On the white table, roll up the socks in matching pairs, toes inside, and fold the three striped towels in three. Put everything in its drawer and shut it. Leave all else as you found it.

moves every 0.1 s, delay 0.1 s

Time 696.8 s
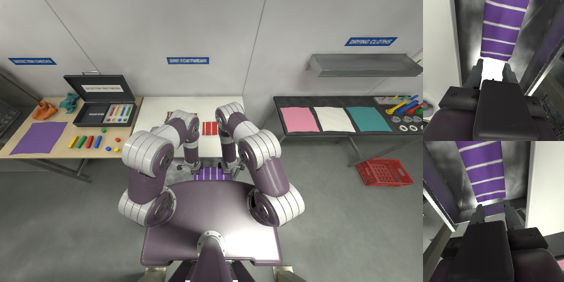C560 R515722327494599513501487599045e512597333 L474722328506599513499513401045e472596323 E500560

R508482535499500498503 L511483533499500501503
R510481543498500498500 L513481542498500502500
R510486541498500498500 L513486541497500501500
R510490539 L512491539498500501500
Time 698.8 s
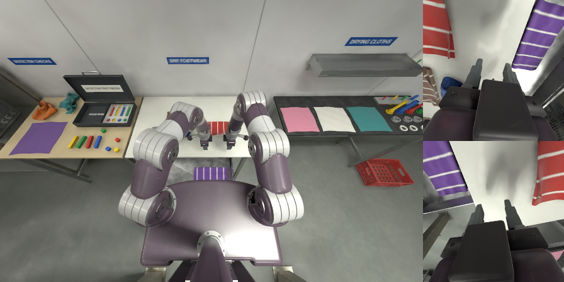C560 R525714367499600507501493600048e529590340 L485713368503600507499507400048e472595332 E500560

B504500500
B514499500
B528497500
B540495500
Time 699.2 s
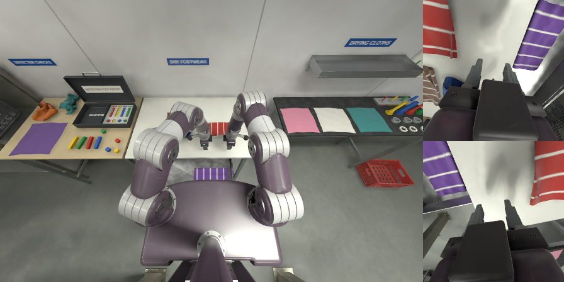C559 R526713369499600508501492600048e530590344 L486713370503600507499507400048e473596336 E500560

B546495500
B545495500
B538496500
B527497500
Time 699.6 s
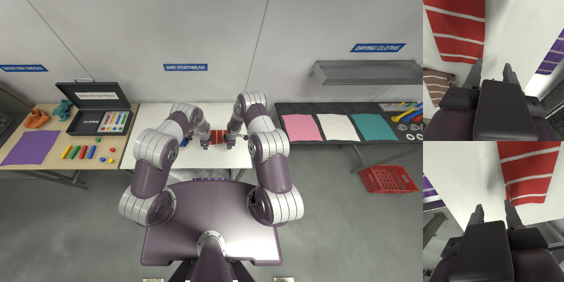C560 R525714366499600506501494600048e529590338 L485714367503600506499506400048e472595329 E500560

hold
hold
hold
hold
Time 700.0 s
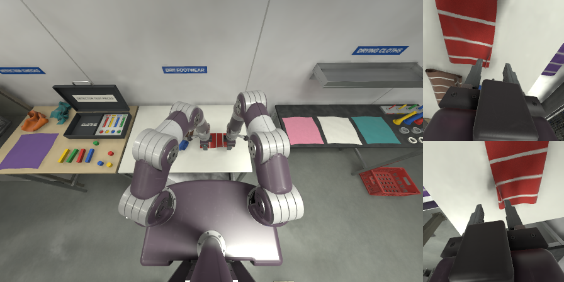C560 R525713367499600507501493600048e529590341 L485713368503600507499507400048e473595333 E500560

hold
hold
hold
hold
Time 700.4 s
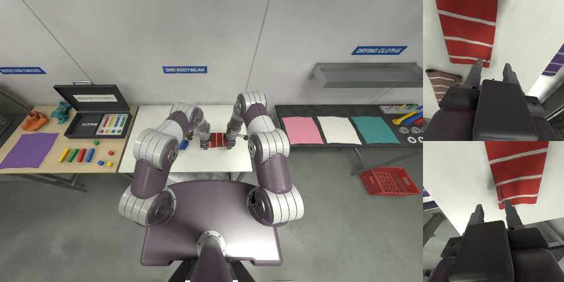C560 R525714367499600507501493600048e529590340 L485714368503600507499507400048e472596331 E500560

hold
R502509506 L498510504501500501500
R504520514501500499496 L496521511501499502496
R504524515 L495525512501499502500
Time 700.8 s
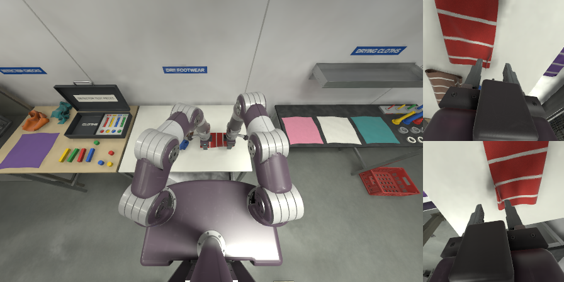C560 R526719371500600507501493600044e530595342 L484719371501600507500507400044e472600334 E500560

R503520511502499500497 L497520509502499501500
R501515504 L498515503502500501500
R500511499 L499510500
R500509499 L500508499
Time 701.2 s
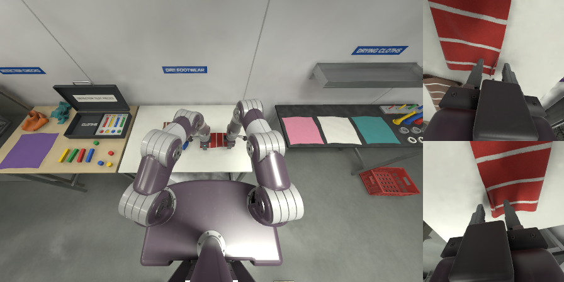C560 R527725373500600509500491600044e530603343 L484725372500600509500509400044e472608334 E500560

R500508499 L500508499500500500497
R500506500 L500506500
R500504500500500500493 L499503500500500500493
R500501501501500500500 L500500501501500500500
